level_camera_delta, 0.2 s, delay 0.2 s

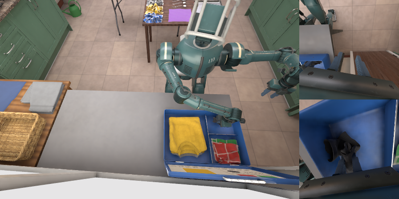R 432 914 299, 1 98 18, -6 18 -98, 17. L 688 752 402, -2 100 -1, 95 1 -32, 41. Base. Camera 1725, -4 89 46, 100 5 0

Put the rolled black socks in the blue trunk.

R500501494499500501515 L500500500 B500500500
